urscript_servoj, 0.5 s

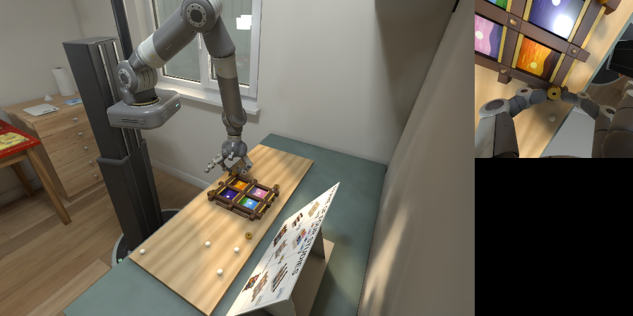R joints 18 49 21 128 -81 19 -112, 444 18 63, 0 0 -100, -100 3 0, 23, tips 0 -25 158, 30 125 157, 0 22 160, -30 125 157. Torso joints 884. Base. Camera 622 -885 729, -15 83 -54, 98 19 1
servoj([0.3124, 0.8617, 0.3710, 2.2379, -1.4084, 0.3333, -1.9466])
rq_move(216)
set_thumb([0.000, -0.025, 0.158])
set_index([0.030, 0.125, 0.157])
set_middle([0.000, 0.022, 0.160])
set_ring([-0.030, 0.125, 0.157])
set_torso([0.884])
set_base([0.000, 0.000, 0.0000])

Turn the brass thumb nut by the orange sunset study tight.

servoj([0.3125, 0.8620, 0.3708, 2.2374, -1.4067, 0.3334, -1.9458])
rq_move(249)
set_thumb([0.000, -0.013, 0.153])
set_index([0.030, 0.119, 0.162])
set_middle([0.000, 0.004, 0.152])
set_ring([-0.030, 0.120, 0.161])
set_base([0.000, 0.000, -0.0004])
